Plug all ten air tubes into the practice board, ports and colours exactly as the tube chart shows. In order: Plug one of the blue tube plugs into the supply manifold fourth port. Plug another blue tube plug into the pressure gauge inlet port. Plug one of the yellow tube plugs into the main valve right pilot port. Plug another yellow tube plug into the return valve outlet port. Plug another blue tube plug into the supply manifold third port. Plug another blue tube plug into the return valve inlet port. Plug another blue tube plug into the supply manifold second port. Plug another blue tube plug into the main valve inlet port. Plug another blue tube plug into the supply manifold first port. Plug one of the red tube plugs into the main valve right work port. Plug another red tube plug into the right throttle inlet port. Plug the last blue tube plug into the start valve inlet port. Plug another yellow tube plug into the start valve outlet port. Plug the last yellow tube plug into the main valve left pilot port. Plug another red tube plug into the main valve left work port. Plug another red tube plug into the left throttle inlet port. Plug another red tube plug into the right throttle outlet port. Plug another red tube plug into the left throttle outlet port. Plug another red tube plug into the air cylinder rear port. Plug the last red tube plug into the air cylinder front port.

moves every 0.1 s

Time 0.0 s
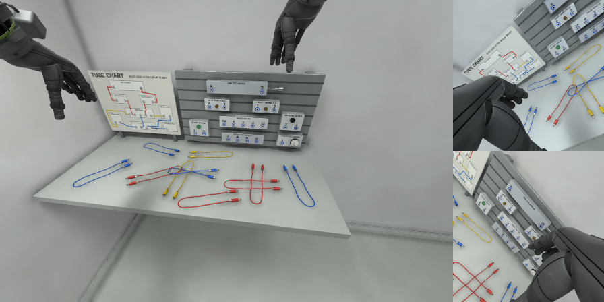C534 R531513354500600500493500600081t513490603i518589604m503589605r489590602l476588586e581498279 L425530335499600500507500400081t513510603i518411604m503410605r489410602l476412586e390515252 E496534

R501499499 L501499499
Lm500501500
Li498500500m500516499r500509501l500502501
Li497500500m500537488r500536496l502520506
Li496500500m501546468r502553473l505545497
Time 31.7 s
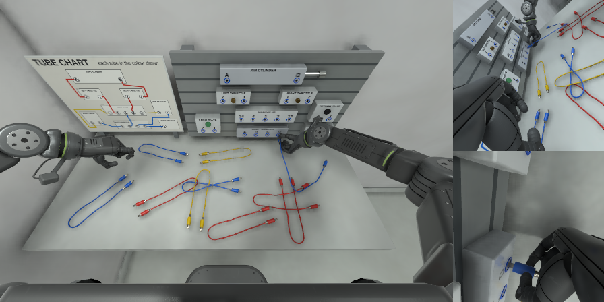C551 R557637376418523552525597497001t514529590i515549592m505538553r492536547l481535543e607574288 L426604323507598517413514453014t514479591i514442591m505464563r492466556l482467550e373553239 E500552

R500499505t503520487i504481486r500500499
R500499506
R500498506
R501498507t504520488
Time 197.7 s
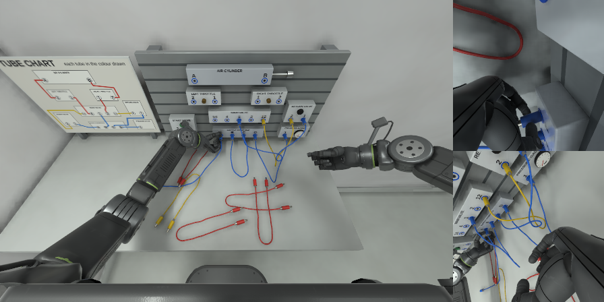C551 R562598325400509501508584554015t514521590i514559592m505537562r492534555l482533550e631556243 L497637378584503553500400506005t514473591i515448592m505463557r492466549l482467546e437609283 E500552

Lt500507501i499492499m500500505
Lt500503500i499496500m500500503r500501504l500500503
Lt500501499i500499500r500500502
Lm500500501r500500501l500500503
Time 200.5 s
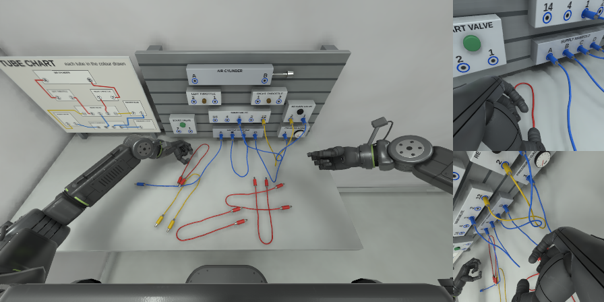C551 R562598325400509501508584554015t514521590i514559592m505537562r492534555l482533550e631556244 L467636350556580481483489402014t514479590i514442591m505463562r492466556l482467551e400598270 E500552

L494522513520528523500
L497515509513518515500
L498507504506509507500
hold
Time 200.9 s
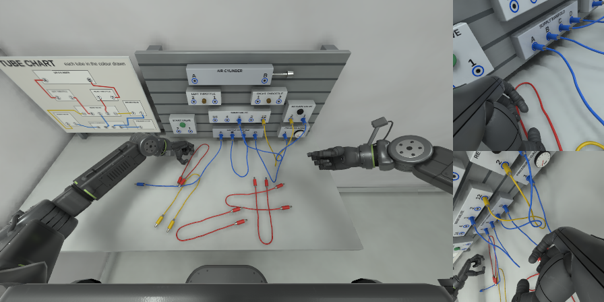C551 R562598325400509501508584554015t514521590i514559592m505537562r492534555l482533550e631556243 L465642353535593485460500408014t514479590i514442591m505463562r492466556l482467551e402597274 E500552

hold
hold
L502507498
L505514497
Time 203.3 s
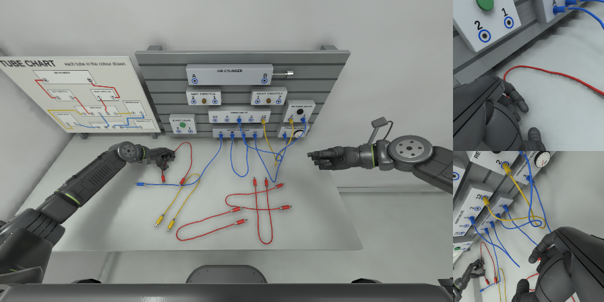C551 R562598325400509501508584554015t514521590i514559592m505537562r492534555l482533550e631556244 L442653353534593486460500408014t514479591i514442592m505463562r492466556l482467551e398597269 E500552

L499482499
L499469500e489486501
L499459498t500500499i500500499e485482500
L494447491e478476494
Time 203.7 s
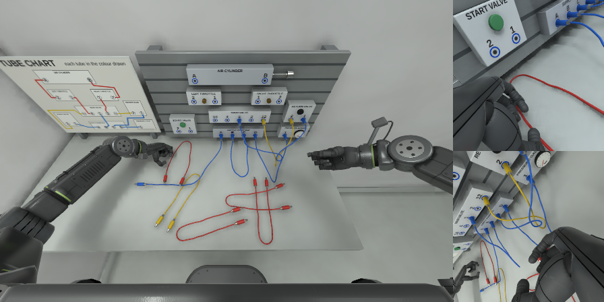C551 R562598325400509501508584554015t514521590i514559592m505537562r492534555l482533550e631556243 L442643353533593486460501408014t514479591i514441592m505463562r492466556l482467551e395593268 E500552

L487439481e472471485
L478442466e464463471
L472451451
L471467438
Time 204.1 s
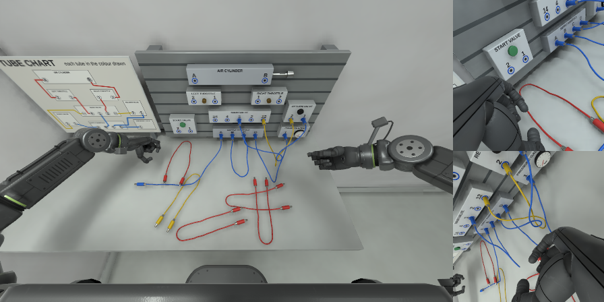C551 R562598325400509501508584554015t514521590i514559592m505537562r492534555l482533550e631556243 L435626342533593487461501408014t514479590i514441591m505463562r492466556l482467551e384582260 E500552

L475479433
L484489449
L493495470
hold
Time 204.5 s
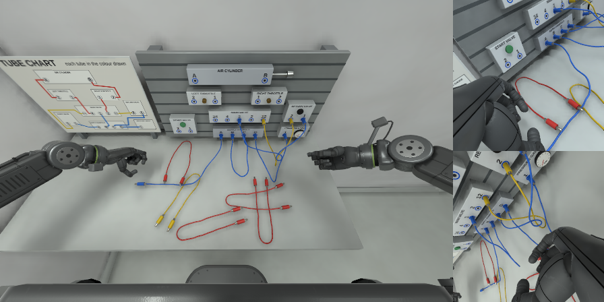C551 R562598326400509501508583555015t514521590i514559592m505537562r492534555l482533550e632556244 L430622328533593487461501408014t514479590i514441591m505463562r492466556l482467551e375566247 E500552

hold
hold
hold
hold
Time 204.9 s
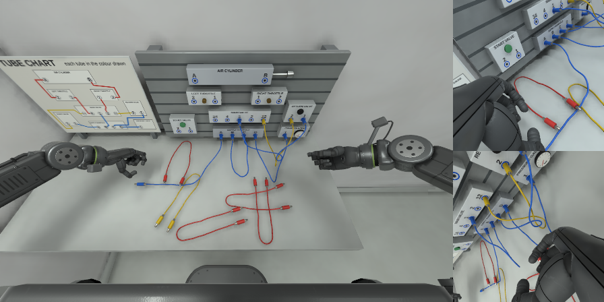C551 R562598325400509501508584554015t514521590i514559592m505537562r492534555l482533550e632556244 L430622327534593486460500408014t514479590i514441591m505463562r492466556l482467551e375565246 E500552

hold
L499500499
hold
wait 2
L500499498 B500501501
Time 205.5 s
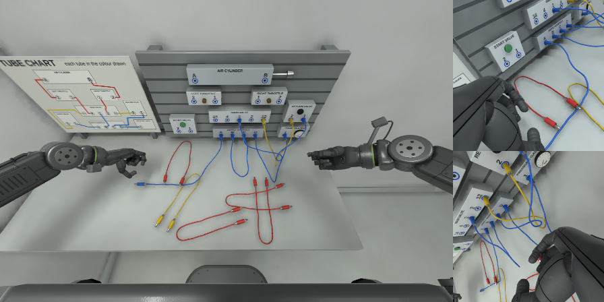C551 R562598325400509501508584554015t514521590i514559592m505537562r492534555l482533550e632556244 L430622327534593486460500408014t514479590i514441591m505463562r492466556l482467551e375565246 E500552

B496505509
B490513524
B483522541
B477529555
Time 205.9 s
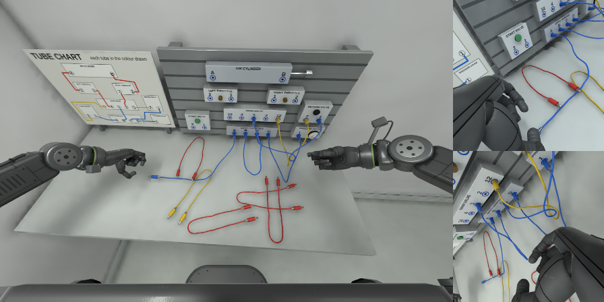C551 R561598325400508501508584554015t514521590i514559592m505537562r492534555l482533550e632555241 L429622326533593486460500408014t514479590i514441591m505463562r492466556l482467551e376565249 E500552

L495500498500500499500 B472534565
B470536568
L501499499 B471535566
B475530559
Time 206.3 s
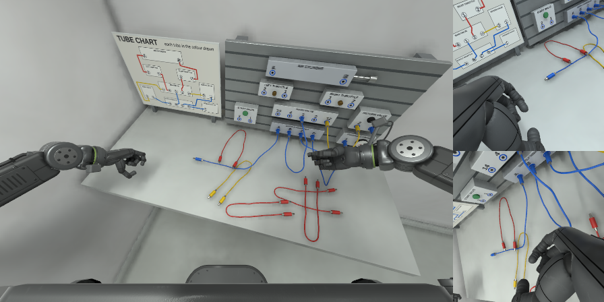C551 R562598325400509501508583555015t514521590i514559592m505537562r492534555l482533550e635556242 L430622327534593486460500408014t514479590i514441591m505463562r492466556l482467551e378565250 E500552

B480524547
B487516531
B495508514
hold
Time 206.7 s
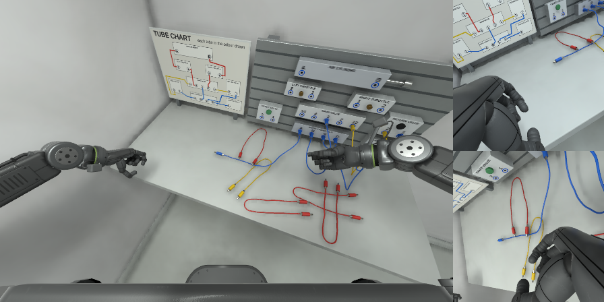C551 R562598326400509501508583555015t514521590i514559592m505537562r492534555l482533550e633556245 L430622327534593486460501408014t514479590i514441591m505463562r492466556l482467551e376566247 E500552

hold
hold
hold
hold
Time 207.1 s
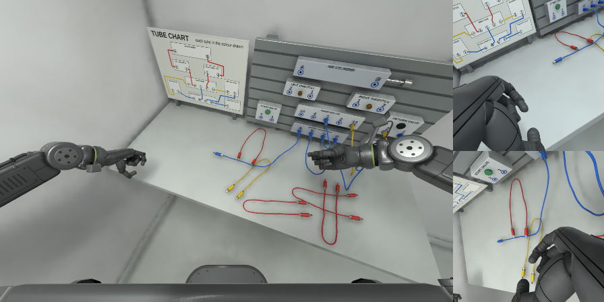C551 R562598325400509501508583554015t514521590i514559592m505537562r492534555l482533550e632556244 L430622327534593486460500408014t514479590i514441591m505463562r492466556l482467551e375565246 E500552

hold
hold
hold
hold
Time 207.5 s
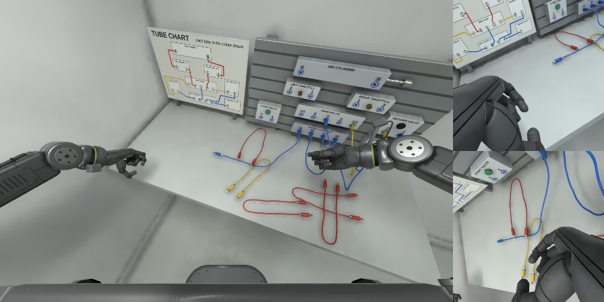C551 R562598325400509501508584554015t514521590i514559592m505537562r492534555l482533550e631556244 L430622327534593485460500408014t514479590i514441591m505463562r492466556l482467551e375565246 E500552

hold
R491513514513495497500
R481527530525489494500e481580517
R473536543534482491500e468597531
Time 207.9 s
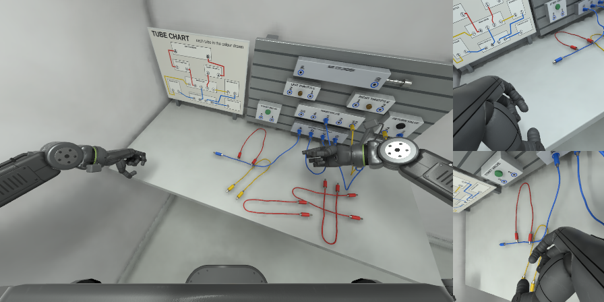C551 R559603331401512496506574567015t514521590i514559592m505537562r492534555l482533550e630567245 L430622327534593486460500408014t514479590i514441591m505463562r492466556l482467551e375565246 E500552

R468537548536478489500e459583543
R466534546535475487500
R467532542533473485500
R471530537531471484500
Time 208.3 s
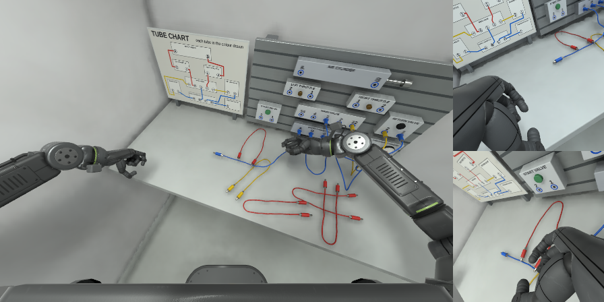C551 R549615344408530477492544590015t514521590i514559592m505537562r492534555l482533550e616591259 L430622327534593486460500408014t514479590i514441591m505463562r492466556l482467551e375565246 E500552

R474529534530470483500
R477529531529469482500
R479530529529469481500
R482530526529469481500
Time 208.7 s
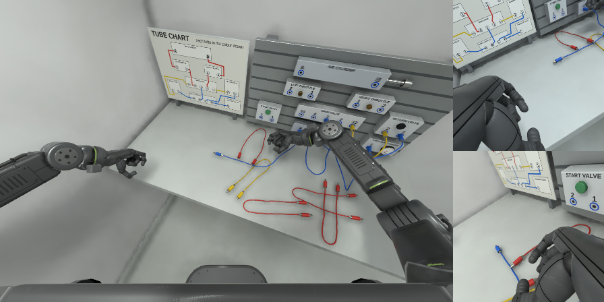C551 R543625354427556462465518592015t514521590i514559592m505537562r492534555l482533550e603597275 L430622327534593486460500408014t514479590i514441591m505463562r492466556l482467551e375565246 E500552

R485532524528469481500
R487536522528469480500
R489538521526471481500
R493529515519479486500
